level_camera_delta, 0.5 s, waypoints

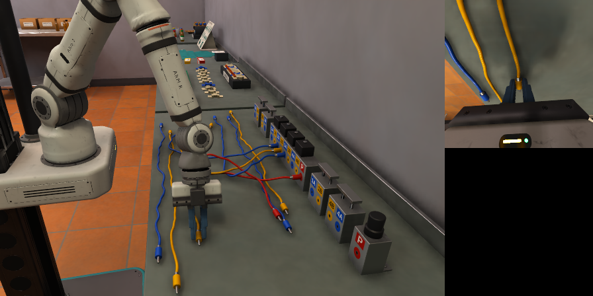R -52 511 595, 4 94 -34, 99 1 15, 13. Base. Camera 1377, 0 44 90, 100 -1 0

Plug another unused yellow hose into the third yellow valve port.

R520380540501434501487 B500500500
